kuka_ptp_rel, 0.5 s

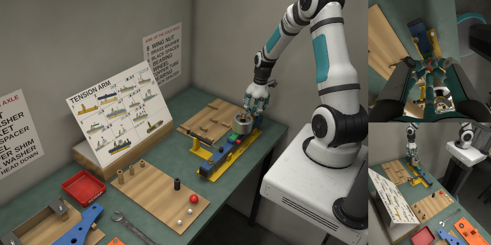R joints 40 35 111 5 37 -150, 439 -298 140, 0 7 -100, -28 96 7, 21, tips 0 -18 146, 17 -6 147, 11 15 147, -11 15 147, -17 -6 147. Torso joints 834. Base. Camera -17 802 953, 49 -62 -61, -78 -63 2

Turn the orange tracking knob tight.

PTP_REL {A1 -0.07, A2 1.12, A3 0.01, A4 0.04, A5 -1.20, A6 2.59}
GRIP(17.7)
SET_thumb({thumb_x 0.0, thumb_y -1.3, thumb_z 1.2})
SET_index({index_x 2.5, index_y -0.7, index_z 1.0})
SET_middle({middle_x 1.1, middle_y 1.6, middle_z 1.0})
SET_ring({ring_x -0.2, ring_y 0.1, ring_z 0.9})
SET_little({little_x -1.4, little_y -0.8, little_z 1.0})
